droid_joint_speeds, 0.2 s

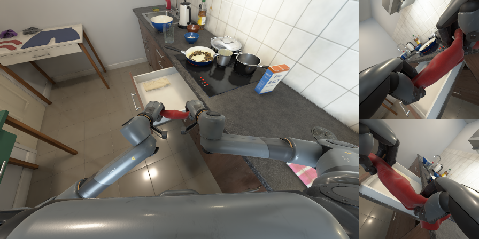R joints 31 57 -67 136 -6 -72 80, 481 -64 1014, 31 7 -95, 93 18 31, 0, tips 17 42 122, 24 58 124, 6 59 124, -13 54 121. L joints 2 36 -44 134 -16 -64 49, 484 77 1014, 38 -9 -92, -90 21 -39, 4, tips 17 -38 123, 25 -61 125, 6 -57 123, -13 -54 121. Torso joints 746. Base. Head -2 55. Camera 122 -3 1490, 57 -2 -82, -3 -100 0

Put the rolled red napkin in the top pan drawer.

[0.00, 0.01, 0.00, 0.00, 0.00, 0.01, 0.00, 1.00, 0.000, 0.000, 0.000, 0.000, 0.000, 0.000, 0.000, 0.000, 0.000, 0.000, 0.000, 0.000, 0.00, 0.00, 0.00, 0.00, 0.00, 0.00, 0.00, 1.00, 0.000, 0.000, 0.000, 0.000, 0.000, 0.000, 0.000, 0.000, 0.000, 0.000, 0.000, 0.000, 0.000, 0.000, 0.000, 0.08, 0.00, 0.00]
